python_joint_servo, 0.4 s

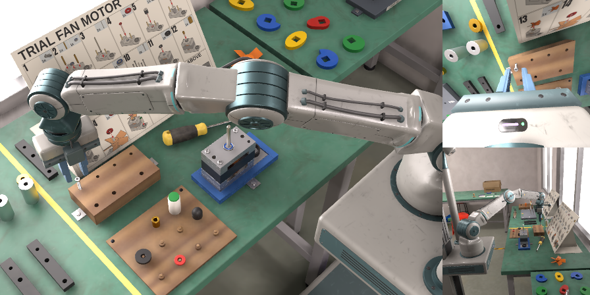R joints -52 66 -24 41 23 76 48, 567 492 94, 0 1 -100, -22 -98 -1, 24. Torso joints 494. Base. Camera -168 802 1117, 45 -43 -78, -69 -72 0
arm.servo_j([-0.909, 1.148, -0.420, 0.724, 0.400, 1.321, 0.845])
arm.gripper.move(0.024)
torso.move(0.494)
base.move(0.000, 0.000, 0.000)

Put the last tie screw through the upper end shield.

arm.servo_j([-0.912, 1.161, -0.415, 0.739, 0.401, 1.291, 0.844])
